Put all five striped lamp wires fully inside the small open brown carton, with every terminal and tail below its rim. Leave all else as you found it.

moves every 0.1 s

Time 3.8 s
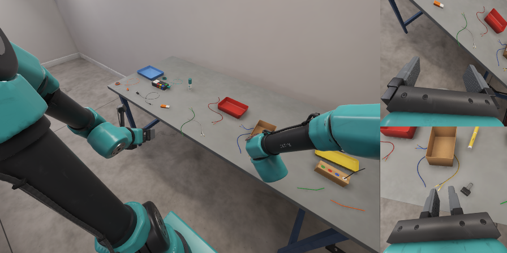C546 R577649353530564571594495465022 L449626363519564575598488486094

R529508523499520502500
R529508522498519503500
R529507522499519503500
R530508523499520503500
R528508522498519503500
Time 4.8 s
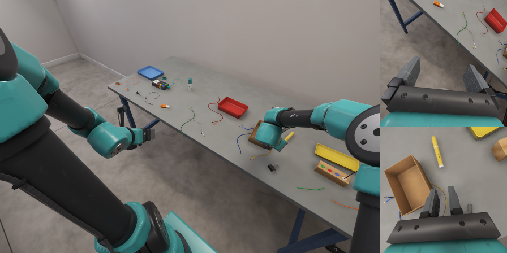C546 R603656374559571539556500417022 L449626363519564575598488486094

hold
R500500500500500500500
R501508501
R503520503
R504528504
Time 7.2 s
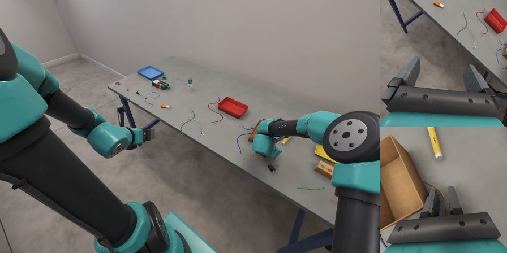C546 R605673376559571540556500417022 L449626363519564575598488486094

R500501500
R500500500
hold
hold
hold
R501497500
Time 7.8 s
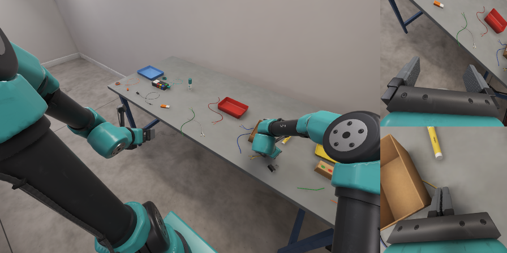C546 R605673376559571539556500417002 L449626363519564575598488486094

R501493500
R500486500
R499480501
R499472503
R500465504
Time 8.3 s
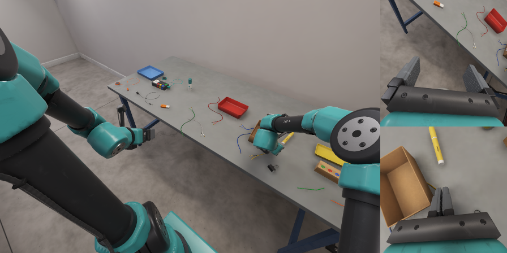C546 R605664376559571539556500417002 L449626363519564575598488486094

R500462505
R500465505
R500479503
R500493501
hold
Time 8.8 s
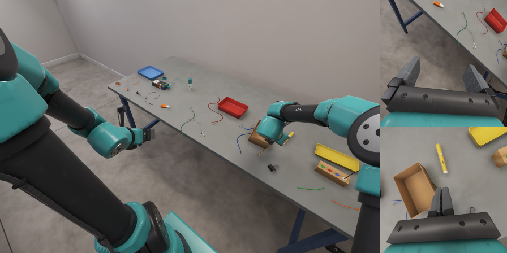C546 R605651378559571539556500417002 L449626363519564575598488486094

hold
R500489503500496500500
R499477505500492500500
R498465509500489500500
R497461513500486501500
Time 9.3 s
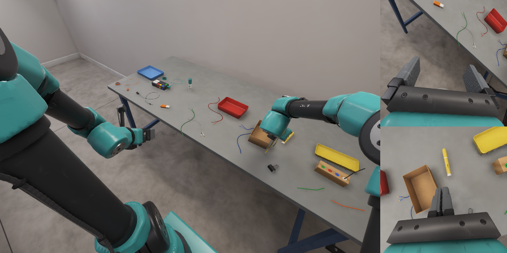C546 R604642380554571545564499423002 L449626363519564575598488486094

R496463521500485501500
R495471529500485500500
R493482532500486500500
R494488530501488501500
R495494526501491501500
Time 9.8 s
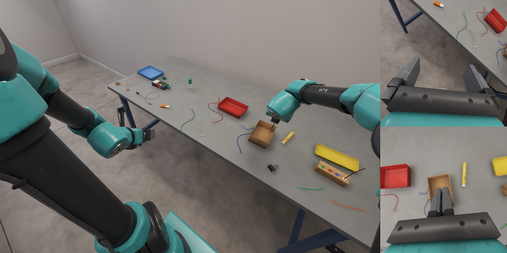C546 R601628393542571557581500441002 L449626363519564575598488486094

R496495522500493500500
R497497517500494500500
R498498512500496500500
R499499506
R499499502501499500500
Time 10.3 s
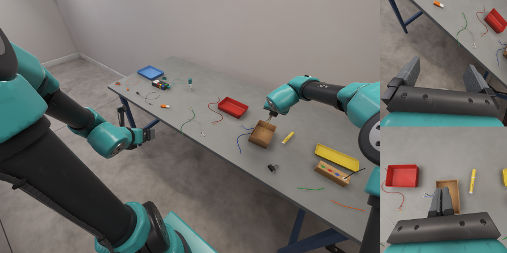C546 R599626402536571561586500450002 L449626363519564575598488486094

R500500500
hold
hold
hold
hold
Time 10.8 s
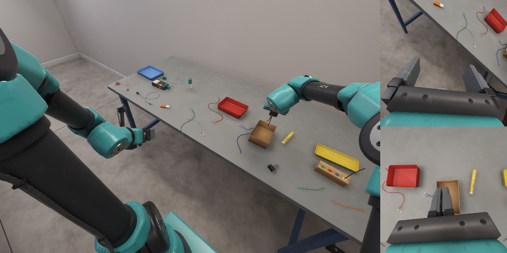C546 R599626402535571562587500450002 L449626363519564575598488486094

hold
hold
hold
hold
hold
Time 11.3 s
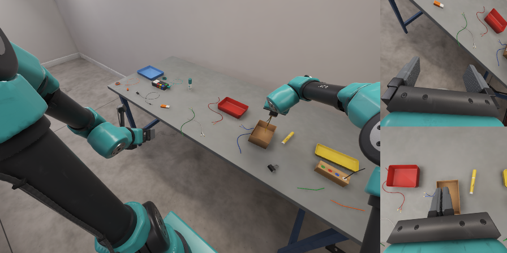C546 R599626402535571562587500450002 L449626363519564575598488486094

hold
hold
R502510502
R504520504
R503528504
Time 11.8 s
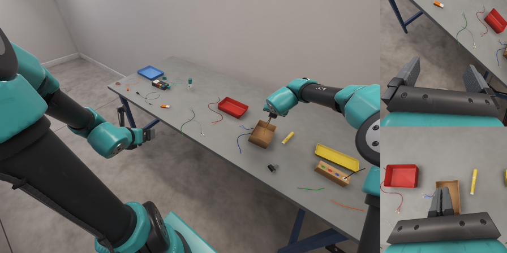C546 R600629403535571562587500450002 L449626363519564575598488486094

R501530502
R501533503
R502532506
R506528517
R511523525
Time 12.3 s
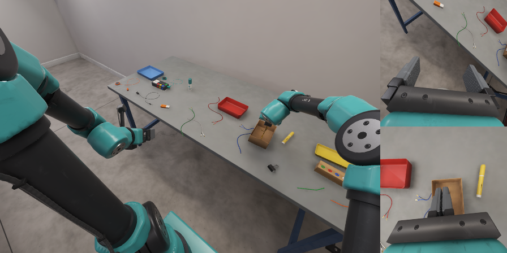C546 R601645406535571561587500450002 L449626363519564575598488486094

R514526519
R513530508
R508531494
R499528483
R485519479
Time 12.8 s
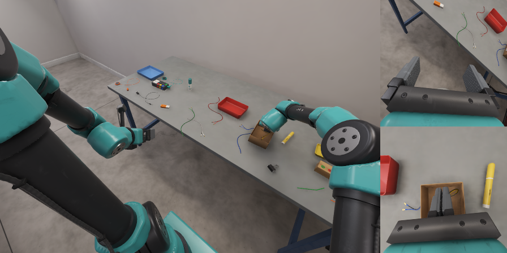C546 R607660410535571561587500450002 L449626363519564575598488486094

R475511478
R476507481
R481508484
R490506491
hold
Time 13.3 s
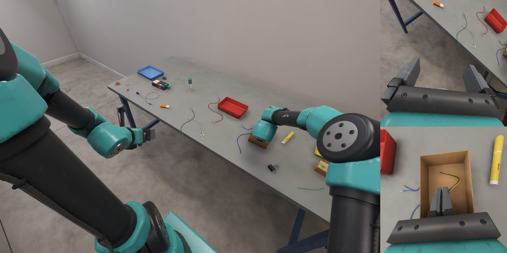C546 R596667400535571562587500450002 L449626363519564575598488486094

R500500500
hold
R500500500500500500524
hold
hold
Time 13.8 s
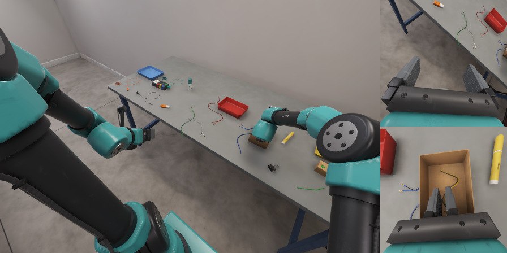C546 R596667400535571561587500450012 L449626363519564575598488486094

hold
hold
hold
hold
hold
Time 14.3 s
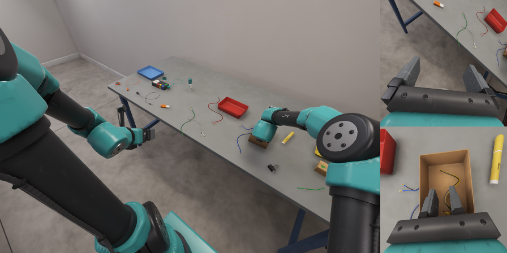C546 R596667400535571561587500450026 L449626363519564575598488486094

R494487491
R489474483
R485466481500501500500
R483469484499503500500
R479478498500509500500
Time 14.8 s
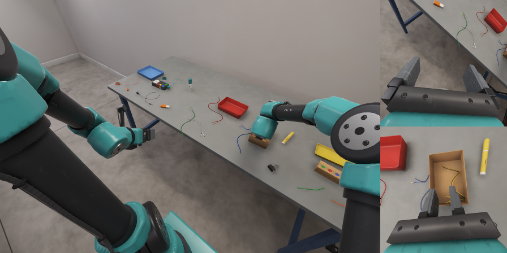C546 R589653392537571560585500447026 L449626363519564575598488486094

R479491512500515500500
R477500522499518499500
R478503525500518499500
R478506524500517500500
R482506520500515500500
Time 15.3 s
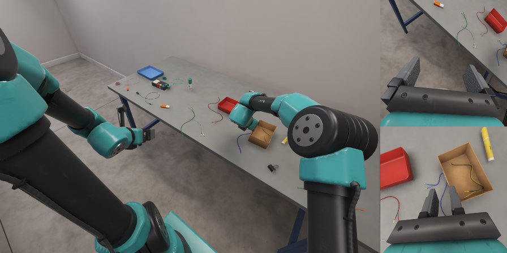C546 R578653403553571547566500425026 L449626363519564575598488486094

R488504512500509500500
R496501504
hold
hold
R502515502500500500496
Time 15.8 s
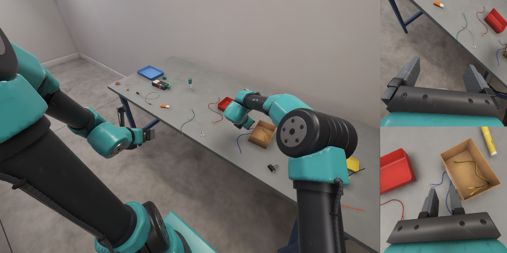C546 R575654406556571542560500420026 L449626363519564575598488486094

R504528504
R505534504
R504530503
R502527502
R501521501
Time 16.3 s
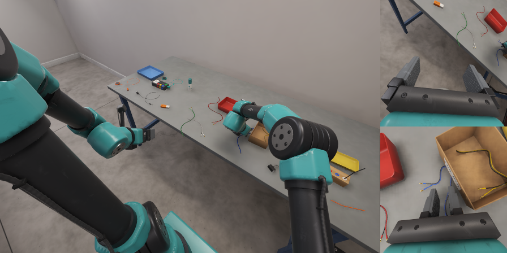C546 R577670408557571542560500420022 L449626363519564575598488486094

R500515500
R500510500
R500505500
hold
hold
R500502500500499500484
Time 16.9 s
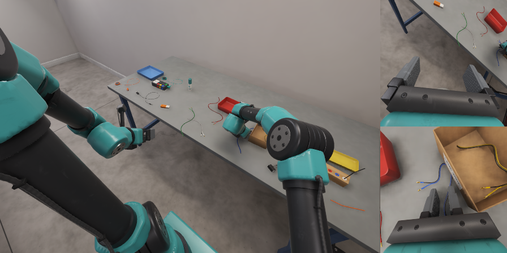C546 R577673408556571542560500420022 L449626363519564575598488486094

R500500500
hold
hold
hold
hold
R500497500
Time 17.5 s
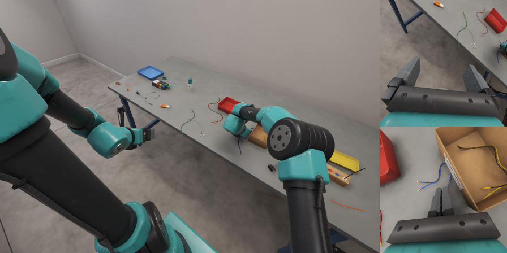C546 R577673408556571543561500420002 L449626363519564575598488486094

R500493500
R500486500
R501480500
R502471500
R503465500
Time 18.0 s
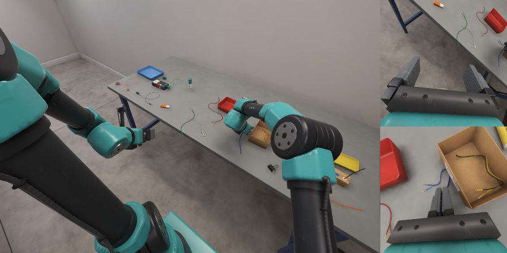C546 R577664408556571543560500420002 L449626363519564575598488486094

R504462500
R505465500
R503479500
R501493500
R500500500
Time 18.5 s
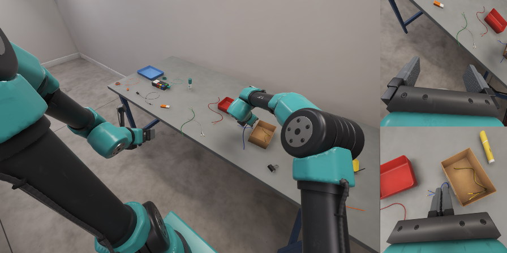C546 R579650408556571543561500420002 L449626363519564575598488486094

hold
hold
R501487500500498500500
R503473500500495500500
R504460501500493500500
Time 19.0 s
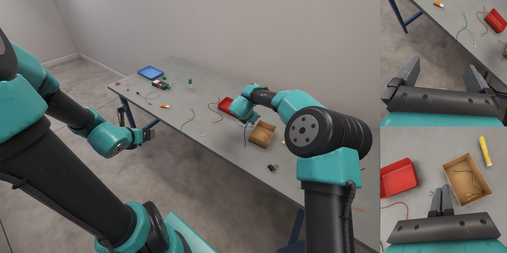C546 R580644408555571545563500423002 L449626363519564575598488486094

R504454501499491500500
R506448500500489500500
R509449500500488500500
R516452500500488501500
R522459499500489501500
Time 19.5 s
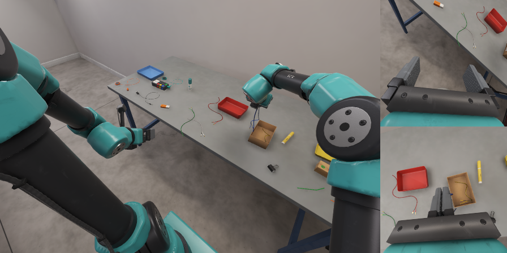C546 R583621408546571554576500435002 L449626363519564575598488486094

R529471498500491500500
R530483498500492500500
R529490498500493500500
R524493498500495500500
R518495499500496501500
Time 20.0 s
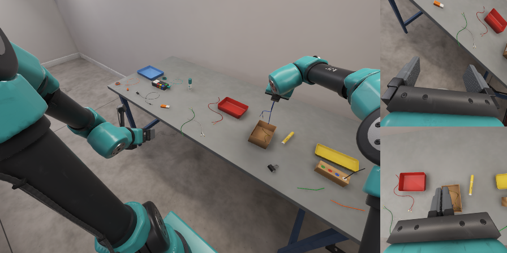C546 R599608407537571560585499448002 L449626363519564575598488486094

R513497499
R507499499500499500500
hold
hold
hold
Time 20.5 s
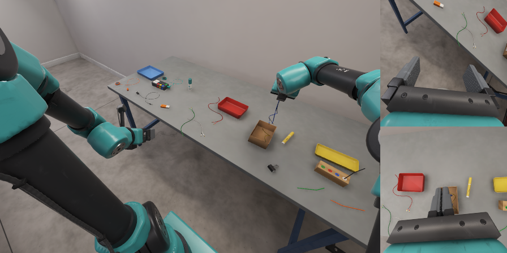C546 R602607406535571561587500450002 L449626363519564575598488486094

hold
hold
hold
hold
hold
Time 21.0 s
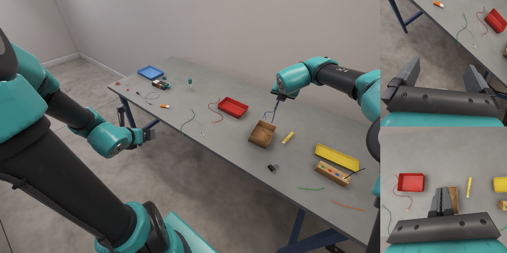C546 R602607406535571561587500450002 L449626363519564575598488486094

hold
hold
hold
hold
hold
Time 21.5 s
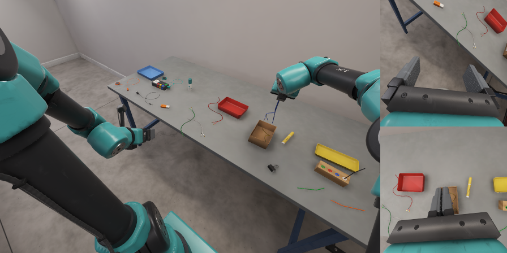C546 R602607406535571561586500450002 L449626363519564575598488486094

hold
hold
hold
hold
hold
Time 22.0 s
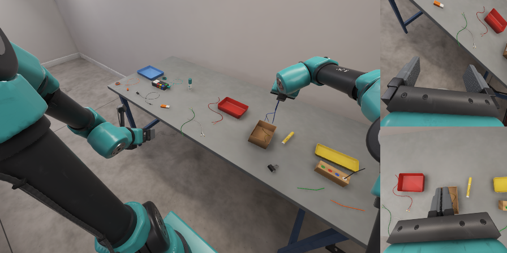C546 R602607406535571561586500450002 L449626363519564575598488486094

hold
hold
hold
R501512501
R501525502
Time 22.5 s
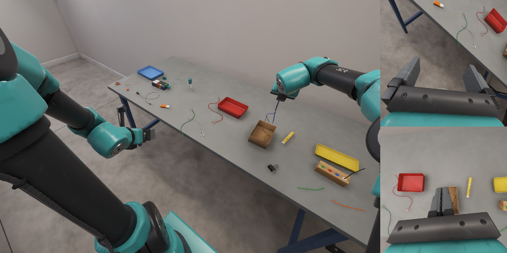C546 R602609406536571561586500450002 L449626363519564575598488486094

R502533502
R502533501
R501533500
R500532495
R499526484
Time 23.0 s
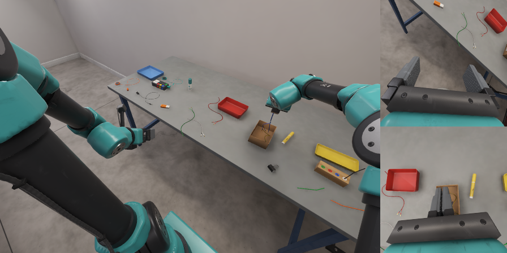C546 R603627406535571561587500450002 L449626363519564575598488486094

R496520474
R491518472
R486519479
R479522490500500500500
R476523501
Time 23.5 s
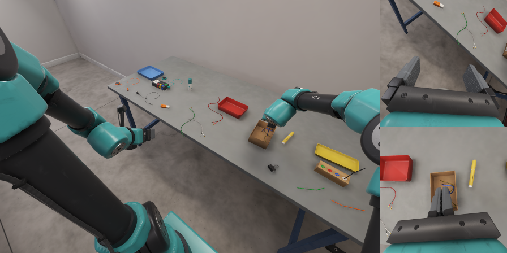C546 R597638395535571561587500450002 L449626363519564575598488486094

R482528508
R492531511
R499533512
R505533512
R513531509
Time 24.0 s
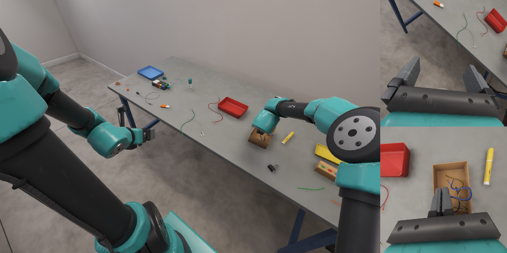C546 R593655401535571561587500450002 L449626363519564575598488486094

R519527505
R525522504
R528517507
R524514515
R514511524
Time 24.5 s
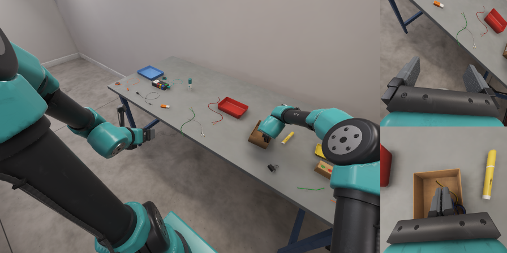C546 R606666406535571561587500450002 L449626363519564575598488486094

R499506523
R488502517
R489500509
hold
hold
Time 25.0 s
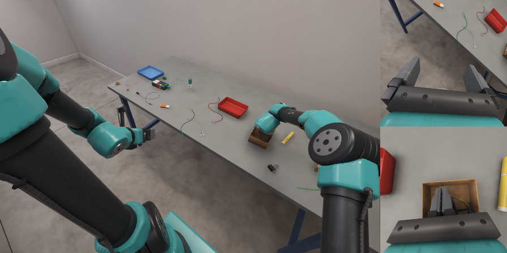C546 R604668413535571561587500450002 L449626363519564575598488486094

R499500500
hold
hold
R500500500500500500524
hold
